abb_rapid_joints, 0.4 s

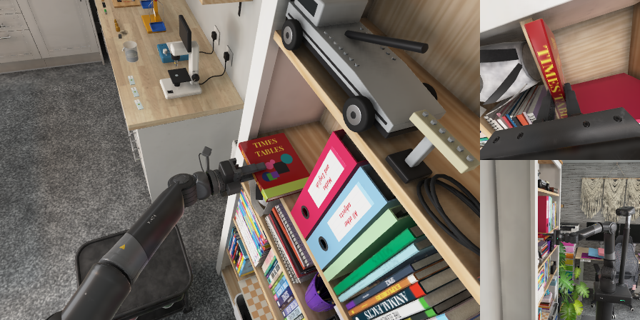R joints 24 1 -21 103 -103 46 19, 361 -537 1362, 0 -100 -1, -1 -1 100, 20. Camera -65 -210 2067, 53 -32 -79, -37 -92 12
MoveAbsJ [24.3,0.5,-21.1,103.2,-103.0,45.9,19.2], vmax, fine, tool0;
g_MoveTo 19.9;

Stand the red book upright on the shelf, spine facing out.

MoveAbsJ [24.3,0.3,-21.0,100.9,-100.0,45.4,21.2], vmax, fine, tool0;
g_MoveTo 0.2;
